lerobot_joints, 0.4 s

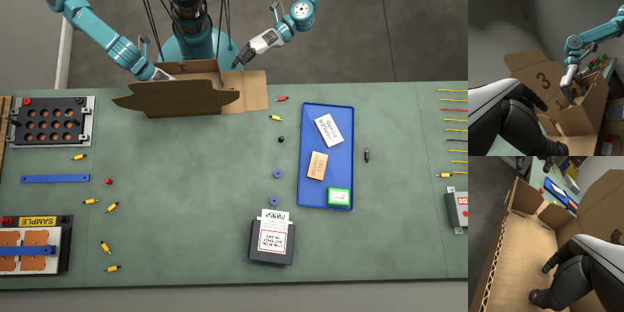R joints 32 19 -48 93 43 -61 -18, 440 -26 18, 1 0 -100, 47 88 1, 20, tips 15 23 124, 15 72 126, 7 44 74. L joints -13 47 -9 111 114 -35 -68, 365 195 90, 21 -58 -79, -60 56 -57, 41, tips 15 -9 125, 15 -85 125, 6 -44 74. Torso joints 354. Base. Camera 898 159 1007, -24 1 -97, 2 100 0
{"right_j1.pos": 31.8, "right_j2.pos": 18.7, "right_j3.pos": -47.8, "right_j4.pos": 92.7, "right_j5.pos": 42.7, "right_j6.pos": -61.4, "right_j7.pos": -18.1, "right_grip.pos": 20, "right_thumb_x.pos": 15.0, "right_thumb_y.pos": 23.0, "right_thumb_z.pos": 124.4, "right_index_x.pos": 14.7, "right_index_y.pos": 71.6, "right_index_z.pos": 125.6, "right_middle_x.pos": 6.6, "right_middle_y.pos": 43.5, "right_middle_z.pos": 73.9, "left_j1.pos": -12.9, "left_j2.pos": 46.9, "left_j3.pos": -9.2, "left_j4.pos": 110.9, "left_j5.pos": 114.1, "left_j6.pos": -34.7, "left_j7.pos": -68.1, "left_grip.pos": 43, "left_thumb_x.pos": 15.4, "left_thumb_y.pos": -8.5, "left_thumb_z.pos": 124.7, "left_index_x.pos": 15.4, "left_index_y.pos": -85.2, "left_index_z.pos": 125.4, "left_middle_x.pos": 6.1, "left_middle_y.pos": -43.6, "left_middle_z.pos": 74.1, "t1.pos": 354.3, "forward.pos": 0.0, "left.pos": 0.0, "turn_left.pos": 0.0}

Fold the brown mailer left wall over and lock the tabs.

{"right_j1.pos": 31.3, "right_j2.pos": 18.7, "right_j3.pos": -48.0, "right_j4.pos": 91.3, "right_j5.pos": 42.7, "right_j6.pos": -60.4, "right_j7.pos": -19.0, "right_grip.pos": 17, "right_thumb_x.pos": 13.9, "right_thumb_y.pos": 25.8, "right_thumb_z.pos": 124.2, "right_index_x.pos": 14.4, "right_index_y.pos": 70.3, "right_index_z.pos": 125.6, "right_middle_x.pos": 6.5, "right_middle_y.pos": 43.5, "right_middle_z.pos": 74.0, "left_j1.pos": -17.7, "left_j2.pos": 38.2, "left_j3.pos": -4.7, "left_j4.pos": 104.8, "left_j5.pos": 124.1, "left_j6.pos": -39.1, "left_j7.pos": -70.7, "left_grip.pos": 36, "left_thumb_x.pos": 15.3, "left_thumb_y.pos": -11.1, "left_thumb_z.pos": 123.6, "left_index_x.pos": 15.3, "left_index_y.pos": -79.2, "left_index_z.pos": 125.3, "left_middle_x.pos": 6.1, "left_middle_y.pos": -43.6, "left_middle_z.pos": 74.0, "t1.pos": 353.8, "forward.pos": -0.1, "left.pos": -0.1, "turn_left.pos": 0.0}
